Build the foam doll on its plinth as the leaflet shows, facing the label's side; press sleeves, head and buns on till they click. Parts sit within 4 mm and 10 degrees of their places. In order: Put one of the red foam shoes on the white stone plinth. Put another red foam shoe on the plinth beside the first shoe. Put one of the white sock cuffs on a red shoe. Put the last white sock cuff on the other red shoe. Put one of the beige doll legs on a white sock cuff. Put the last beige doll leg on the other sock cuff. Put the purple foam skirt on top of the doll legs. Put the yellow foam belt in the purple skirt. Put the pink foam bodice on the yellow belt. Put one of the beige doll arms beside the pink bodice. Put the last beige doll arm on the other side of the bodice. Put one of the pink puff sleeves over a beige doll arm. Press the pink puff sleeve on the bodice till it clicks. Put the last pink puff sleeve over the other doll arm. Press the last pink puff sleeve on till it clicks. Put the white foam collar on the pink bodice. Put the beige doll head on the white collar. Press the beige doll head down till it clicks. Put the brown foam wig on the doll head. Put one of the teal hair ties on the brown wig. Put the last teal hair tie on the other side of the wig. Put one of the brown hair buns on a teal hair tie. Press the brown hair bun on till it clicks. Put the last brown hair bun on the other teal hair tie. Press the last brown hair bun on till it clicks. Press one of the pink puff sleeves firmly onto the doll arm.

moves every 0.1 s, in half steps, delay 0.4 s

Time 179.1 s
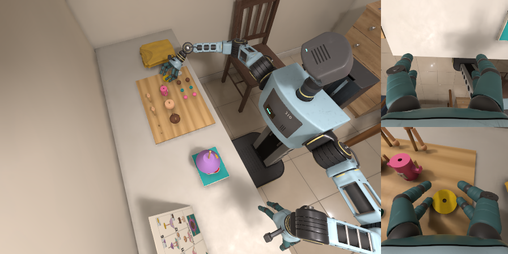C563 R456728456434557451440500580047t519469631i519531631m481533632r481469632e569692477 L574684246500600500460500592112t519566631i519434631m481434631r481566631e643660238

R526394433m500497500
R535414405e512494504
R541432385e512496504
R546442373e508498502
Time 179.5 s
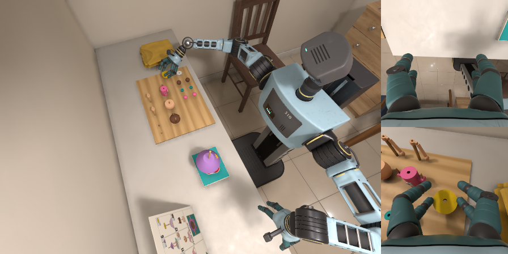C563 R456714455434557451440499580047t519469631i519531631m481533631r481469632e569689478 L574684246500600500460500592112t519566631i519434631m481434631r481566631e644660238

R548448369m500497500r500501500e500492502
R550450367e494488502
R550452367e484480502
R550452367e472474499
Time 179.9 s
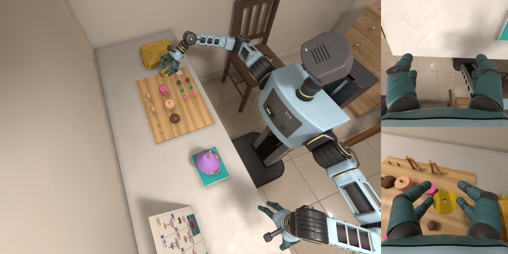C563 R461700441434558451440499580047t519469631i519531631m481532631r481469631e571688478 L574684246500600500460500592112t519566631i519434631m481434631r481566631e643660238

R548452367e462466499
R548452369e454458497
R548454369e442448490
R548452369
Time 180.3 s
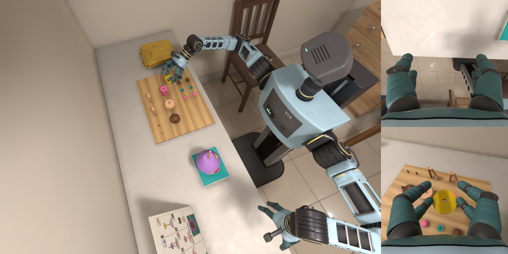C563 R469693420434558452440499580047t519469631i519531631m481531631r481469631e569685479 L574684246500600500460500592112t519566631i519434631m481434631r481566631e643660238

R550452367
R550452367
R550452369
R550452369
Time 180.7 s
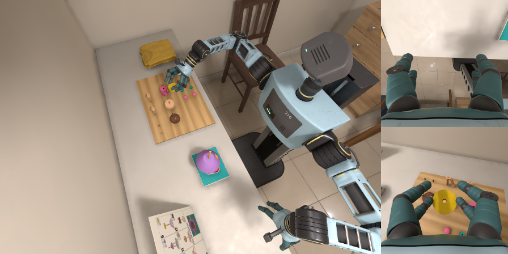C563 R476685399434558451440499580047t519469631i519531631m481531631r481469631e560678478 L574684246500600500460500592112t519566631i519434631m481434631r481566631e643660238

R550452369e424392430
R550452369
R548452369
R548452369m500499500
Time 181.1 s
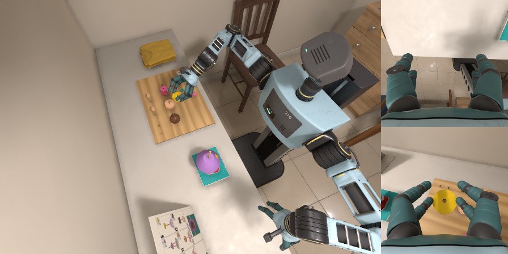C563 R483678378434558451440499580047t519469631i519531631m481531631r481469631e547663471 L574684246500600500460500592112t519566631i519434631m481434631r481566631e643660238

R550456369e457402385
R552460369r500501499e465412379
R552466371e475422377
R552474373m500499499e484434375
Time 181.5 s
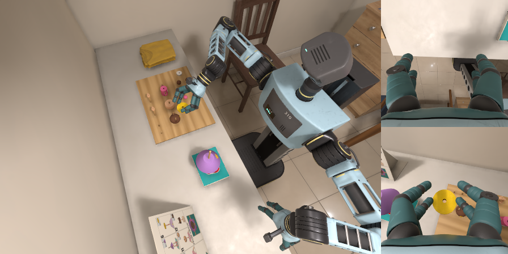C563 R490670357434558451440499580047t519469631i519531631m481531631r481469631e536646457 L574684246500600500460500592112t519566631i519434631m481434631r481566631e644660238

R550484377r500501500e490446374
R549492381e496458376
R549498385e499468378
R549502387m500499500e505478380
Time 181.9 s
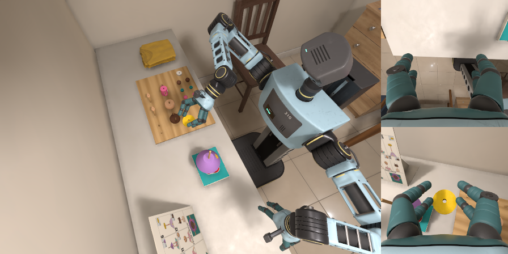C563 R498664336434558451440499580047t519469631i519531631m481531631r481469631e532632437 L574684246500600500460500592112t519566631i519434631m481434631r481566631e644660238

R543506401e509486394
R534504423
R523502449
hold
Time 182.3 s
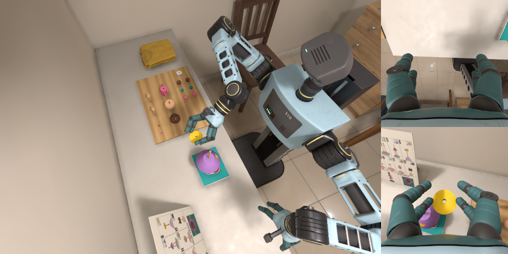C563 R505663317434558452440499580047t519469631i519531631m481531630r481468631e531626417 L574684246500600500460500592112t519566631i519434631m481434631r481566631e644660238

Rm500499501
Rr500501501
hold
Rm500499500
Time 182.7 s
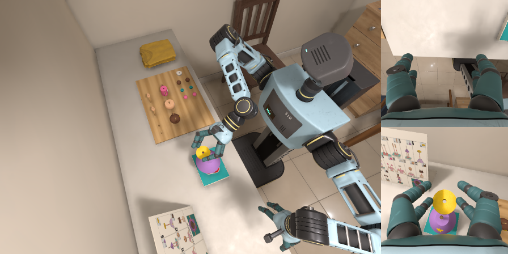C563 R511664304434558451440499580047t519469631i519531631m481531631r481468631e533625406 L574684246500600500460500592112t519566631i519434631m481434631r481566631e644660238

hold
hold
R500500504
R500500506
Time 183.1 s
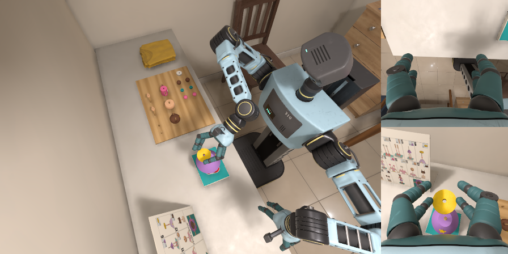C563 R511664303434557451440499580047t519469631i519531631m481531631r481468632e533625405 L574684246500600500460500592112t519566631i519434631m481434631r481566631e644660238

Rr500502500
Rr500502499
hold
hold
Rr500501499
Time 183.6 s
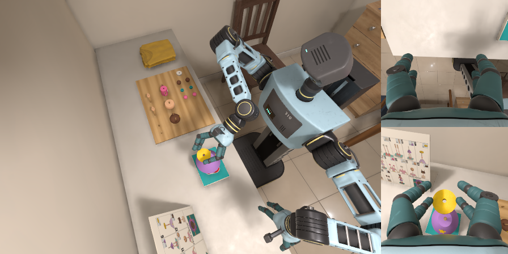C563 R511664303434557451440499580047t519469631i519531631m481531631r481468632e533625406 L574684246500600500460500592112t519566631i519434631m481434631r481566631e644660238

hold
Rm500499499
hold
hold
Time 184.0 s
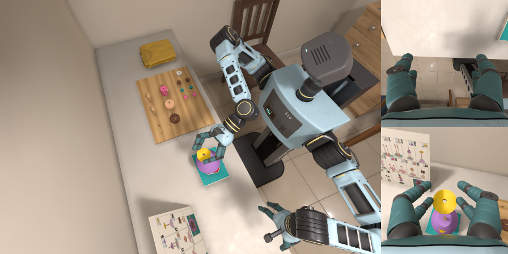C563 R511664304434557451440499580047t519469631i519531631m481532631r481469631e533625406 L574684246500600500460500592112t519566631i519434631m481434631r481566631e644660238

R516502514r500501500
R529504527
R539506533498500498500
R539508533m500499500
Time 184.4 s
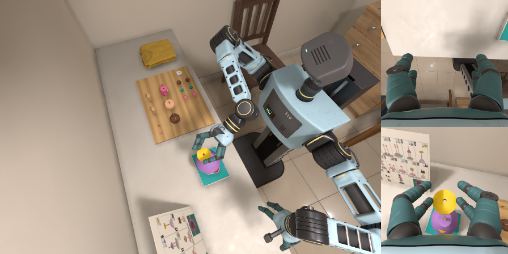C563 R511664304434557451440499580047t519469631i519531631m481532631r481469631e533625406 L574684246500600500460500592112t519566631i519434631m481434631r481566631e644660238

R527510525
R516514514500500500500r500501501
R508520506
R504524502
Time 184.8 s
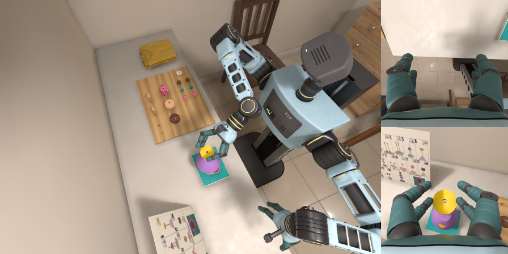C563 R516665308435557450440500580047t519469631i519531631m481532631r481469631e533624409 L574684246500600500460500592112t519566631i519434631m481434631r481566631e644660238

R502534502m500499501
R502546502
R502562504e490512486
R502574504
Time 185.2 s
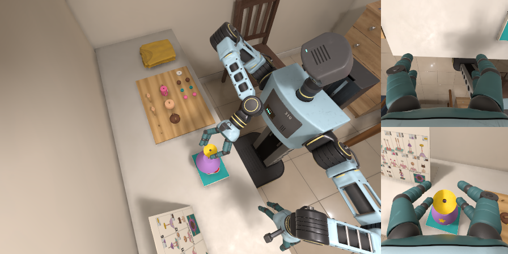C563 R517668309435557450440500580047t519469631i519531631m481532631r481468632e533624409 L574684246500600500460500592112t519566631i519434631m481434631r481566631e644660238

R502578504
R502574504r500501499
R502560502
R502544502m500499499
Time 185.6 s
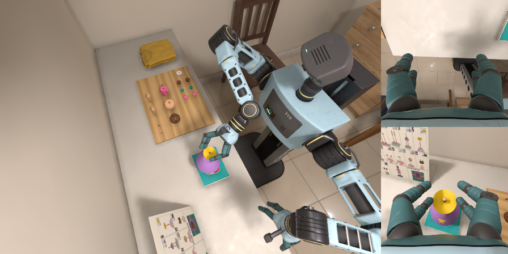C563 R517677309435557450440500580047t519469631i519531631m481532632r481468632e531626407 L574684246500600500460500592112t519566631i519434631m481434631r481566631e644660238

hold
R502512504
hold
hold
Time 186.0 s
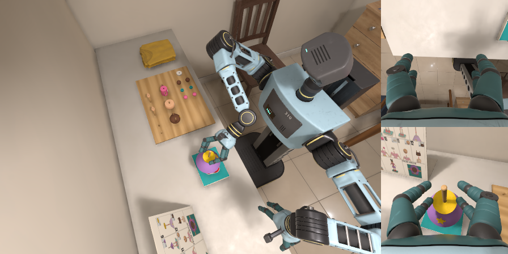C563 R517687309435557450440500580047t519469631i519531631m481532632r481469631e529630404 L574684246500600500460500592112t519566631i519434631m481434631r481566631e644660238

Rm500498500
hold
R500498502
Rt500491500i500509500m500509500r500491500
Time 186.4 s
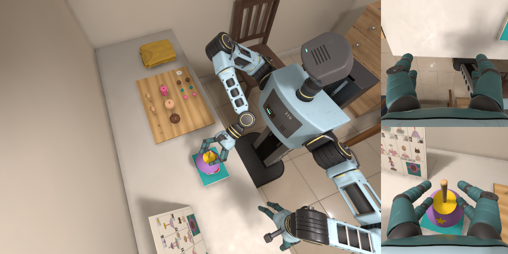C563 R518689309435557450440500580047t519469631i519531631m481531631r481468631e529630404 L574684246500600500460500592112t519566631i519434631m481434631r481566631e644660238

Rm500511500r500489500
hold
Rm500505500r500496500
Rm500501500
hold
R502488502
R502470502
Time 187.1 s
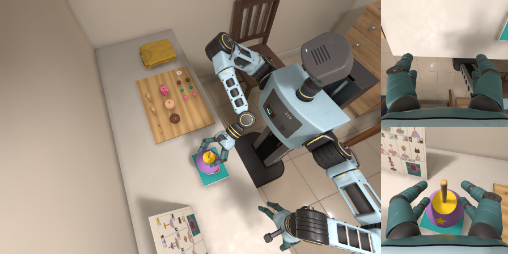C563 R517689309435557450440500580063t519460631i519539631m481541631r481459631e529630404 L574684246500600500460500592112t519566631i519434631m481434631r481566631e644660238

R500440502
R500408504e521470527
R498384510e525464537
R495372520e525466547
R485390548e516478568
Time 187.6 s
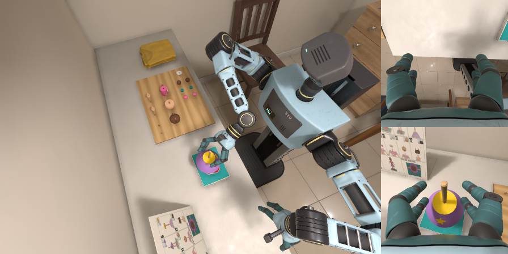C563 R518687309435557450440500580064t519460631i519540631m481541631r481459631e529629405 L574684246500600500460500592112t519566631i519434631m481434631r481566631e644660238

R470428581
R455468611500498500500
R446496629500496498500
R440516634502494496500m500499500r500501500
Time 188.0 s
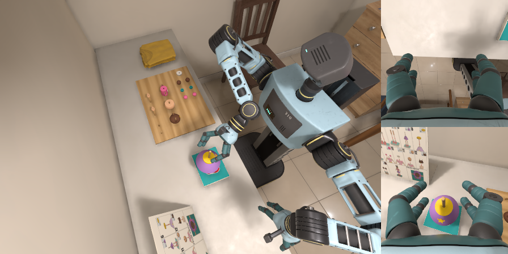C563 R517669310435557450440500580064t519460631i519540631m481541631r481459631e533624412 L574684246500600500460500592112t519566631i519434631m481434631r481566631e644660238

R438530632504490496500e506578644
R436542628506484494500t500502500i500496500m500496500r500504500e518588639
R436550622508480492500t500501500i500499500m500499500r500501500
R435556620510476490500t500503500i500496500m500496500r500504500
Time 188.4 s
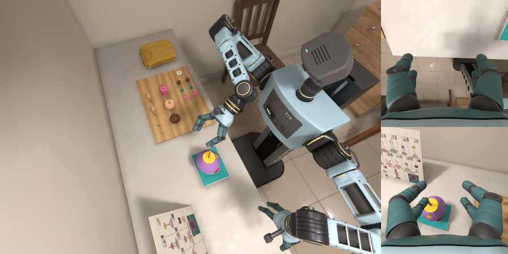C563 R510663327436557449438501579064t519460631i519540631m481541631r481459631e532630433 L574684246500600500460500592112t519566631i519434631m481434631r481566631e644660238

R433558618510474490500t500501500i500500501m500499500r500501500
R433560618510474490500
R433558616510474492500i500501500
R435560616510474492500i500499500
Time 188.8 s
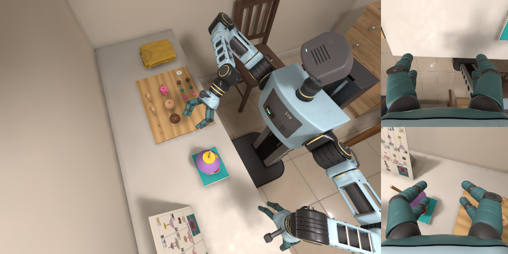C563 R498670349444562445430500572061t519461631i519538631m481539631r481461631e536644455 L574684246500600500460500592112t519566631i519434631m481434631r481566631e644660238

R435560616512474492500i500499500
R435560616512474494500t500502500i500496500m500496500r500504500
R435558614512474494500t500506499i500491499m500491499r500509499
R435558614512474494500t500502500i500497500m500497500r500503500
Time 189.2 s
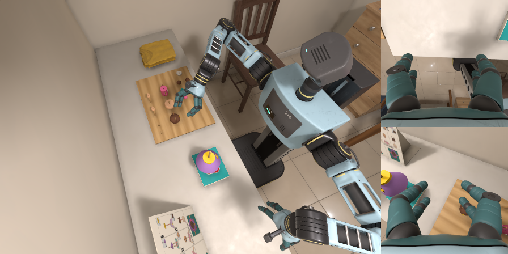C563 R489679365454567441422501562060t519462631i519538631m481538631r481462631e543659468 L574684246500600500460500592112t519566631i519434631m481434631r481566631e644660238

R435558614512474494500i500501500m500501500r500499500
R435558614512474494500
R435558614514474496500
R435558614514474496500i500501500m500501500r500499500
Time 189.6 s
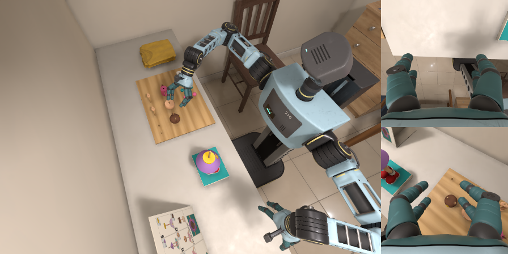C563 R479689383466572440413501550052t519465631i519533631m481533631r481467631e548666472 L574684246500600500460500592112t519566631i519434631m481434631r481566631e644660238

R437560610512476498500e469484475
R441562604512480498500
R445564596510484500500
R456558583508490500500
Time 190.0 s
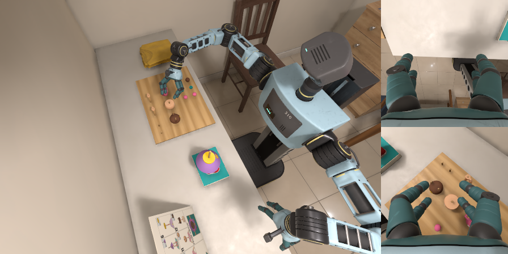C563 R468698401477577440407501537055t519464631i519535631m481536631r481464631e546666471 L574684246500600500460500592112t519566631i519434631m481434631r481566631e644660238

R466548563
R479534541
R489518522
R496506510502500502500
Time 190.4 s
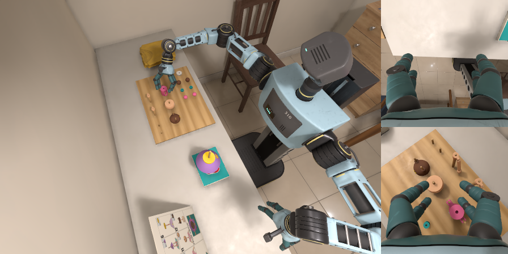C563 R459708418485580442403501526055t519464631i519535631m481536631r481464631e541664467 L574684246500600500460500592112t519566631i519434631m481434631r481566631e644660238

R500500502
hold
hold
hold
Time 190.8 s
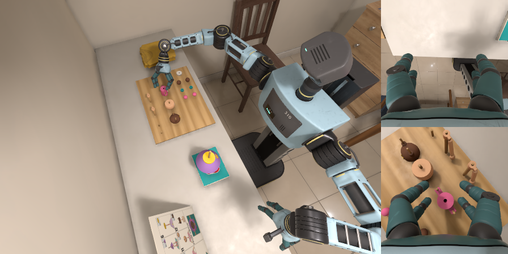C563 R455714425486581443403501524055t519464631i519535631m481536631r481464631e539664465 L574684246500600500460500592112t519566631i519434631m481434631r481566631e644660238

hold
R504498496
hold
hold
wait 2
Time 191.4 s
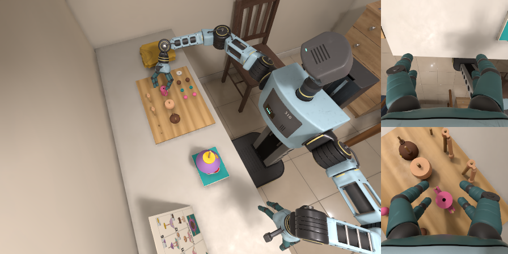C563 R455714425486581443403500524055t519464631i519535631m481536631r481464631e539665465 L574684246500600500460500592112t519566631i519434631m481434631r481566631e644660238

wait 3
R502514500
R502526500
R502536500
R502534500
R504524500
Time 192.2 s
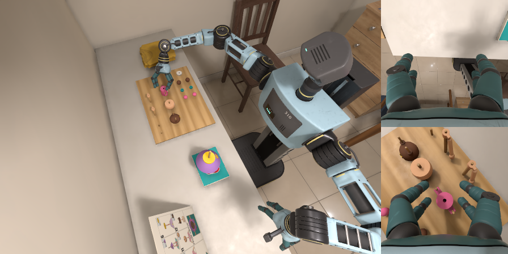C563 R455714424486581443403500524055t519464631i519535631m481536631r481464631e539665465 L574684246500600500460500592112t519566631i519434631m481434631r481566631e644660238

hold
R502504502
Rt500506500i500494500m500494500r500506500
R502500500t500502500i500496500m500496500r500504500
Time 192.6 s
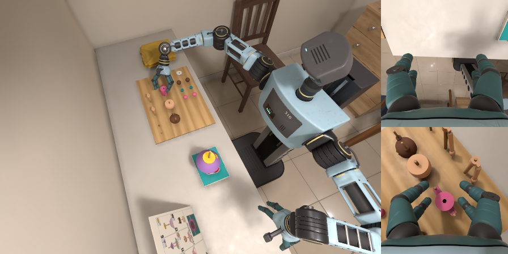C563 R455720424486581443403500524055t519464631i519535631m481536631r481464631e538666465 L574684246500600500460500592112t519566631i519434631m481434631r481566631e644660238

Rt500510499i500485498m500485498r500515498
Rt500505500i500495500m500495500r500505500
Rt500505500i500495500m500495500r500505500
Rt500503500i500496500m500495500r500505500
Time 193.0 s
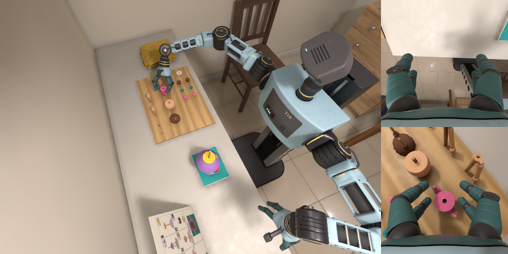C563 R455721424486581443403500524051t519467631i519533631m481534631r481466631e538666465 L574684246500600500460500592112t519566631i519434631m481434631r481566631e644660238

Rt500510497i500483495m500482495r500518495
Rt500518494i500472489m500471489r500528489
R502498500t500499501i500503501m500499500r500501500
Rr500500501
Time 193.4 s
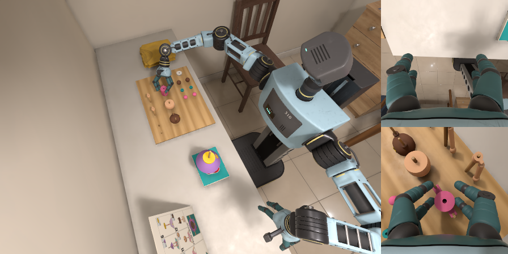C563 R455721424486581443403500524037t519473631i519526631m481527631r481473631e539666465 L574684246500600500460500592112t519566631i519434631m481434631r481566631e644660238

Rm500501501
Rt500496501
hold
hold
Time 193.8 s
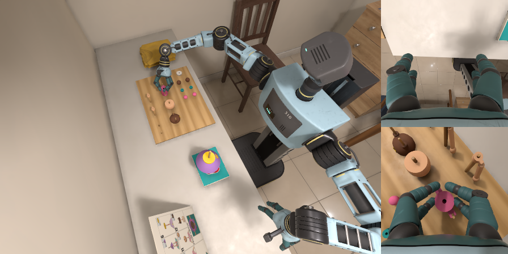C563 R455721424486581443403500524013t519482629i519511627m481524631r481475631e539666465 L574684246500600500460500592112t519566631i519434631m481434631r481566631e644660238

R502480500i500501500
R502456500
R502422498r500502500
R504394494
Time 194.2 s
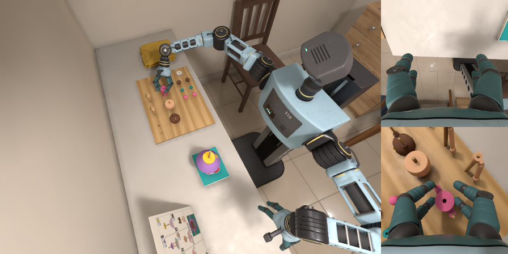C563 R455721424486581443403500524033t519475631i519524631m481526631r481474632e539666465 L574684246500600500460500592112t519566631i519434631m481434631r481566631e644660238

R517382478
R529380459m500498500r500502499
R548396431m500498499
R563414412
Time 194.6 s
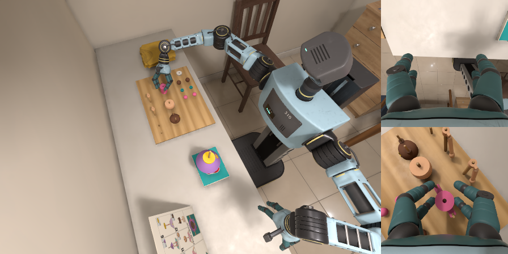C563 R455709424486581443403500524034t519475631i519525631m481526632r481474632e539664465 L574684246500600500460500592112t519566631i519434631m481434631r481566631e644660238

R571428396
R575434390
R577438386m500498500
R577440386
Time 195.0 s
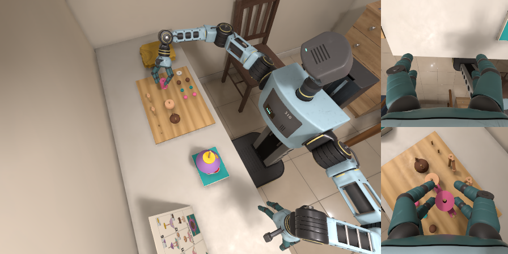C563 R461694415485581443403500525034t519475631i519525631m481526631r481475631e542662467 L574684246500600500460500592112t519566631i519434631m481434631r481566631e644660238

R577440386m500497500e492470488
R577440386e487464482
R579438386
R579440386
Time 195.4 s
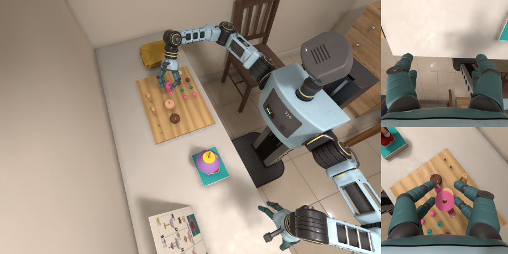C563 R472684398485581444403499525034t519475631i519525631m481526631r481475631e543661468 L574684246500600500460500592112t519566631i519434631m481434631r481566631e644660238

R579440386r500503499
R577440386
R577440386
R577440386498498500500m500497499e476436441
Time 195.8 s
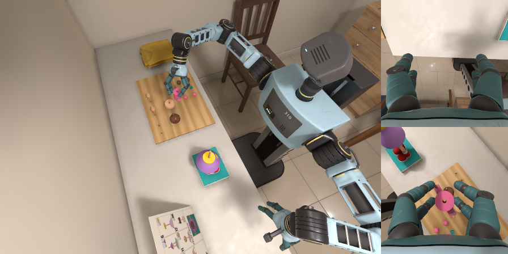C563 R484674380485581444403499525034t519475631i519525631m481525631r481474631e540655464 L574684246500600500460500592112t519566631i519434631m481434631r481566631e644660238

R577442386e480430435
R577446386498498500500e482430427
R573454384e484434422
R571464382r500503500e486438414
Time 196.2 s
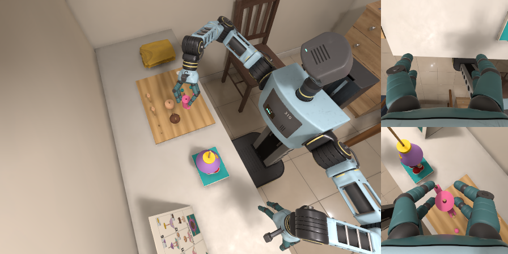C563 R496665362485581444403500525034t519475631i519525631m481525631r481475631e536647457 L574684246500600500460500592112t519566631i519434631m481434631r481566631e644660238

R565476382e489444410
R561486382e491450406
R555496384e493456406
R551502389e495464406
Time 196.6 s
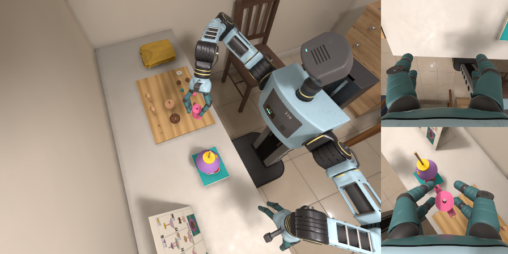C563 R509657341486581444403500524034t519475631i519525631m481525631r481475631e533636445 L574684246500600500460500592112t519566631i519434631m481434631r481566631e644660238

R541506409e498474420
R532506433e500482440
R519504461
hold
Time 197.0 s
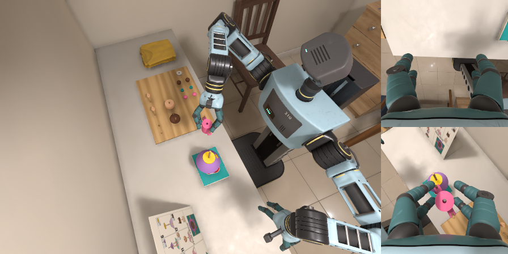C563 R516656324486582444403500524034t519475631i519525631m481525631r481475631e532628430 L574684246500600500460500592112t519566631i519434631m481434631r481566631e644660238

Rm500498500
hold
hold
hold
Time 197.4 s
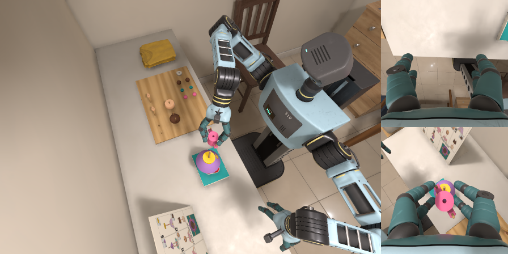C563 R520657315486581443403500524034t519475631i519525631m481525631r481475631e532625422 L574684246500600500460500592112t519566631i519434631m481434631r481566631e644660238

hold
R500500504m500498499
R500500506
hold
hold
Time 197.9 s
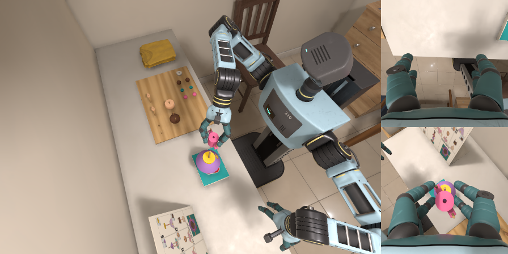C563 R520657315486581443403500524034t519475631i519525631m481525631r481475631e532625422 L574684246500600500460500592112t519566631i519434631m481434631r481566631e644660238

hold
hold
hold
hold
R496502484500494500500
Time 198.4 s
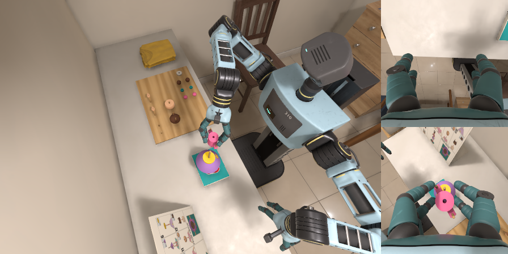C563 R520657315486581443403500524034t519475631i519525631m481525631r481475631e532625422 L574684246500600500460500592112t519566631i519434631m481434631r481566631e644660238

R493504466500490500500m500497500
R491506454500488500500
R491508454500488500500r500502499
R495510468
R498514484
R500518498
R500524502
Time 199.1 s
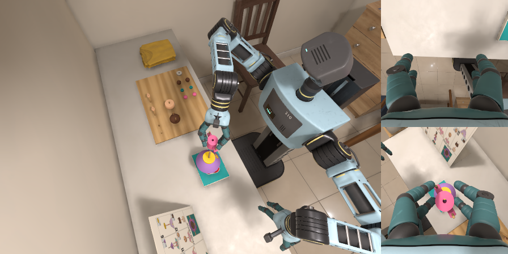C563 R519658310489581443402500519034t519475631i519525631m481525631r481475631e531627416 L574684246500600500460500592112t519566631i519434631m481434631r481566631e644660238

R500532504
R500542502m500498500
R502556502r500502500
R502568504e492514506
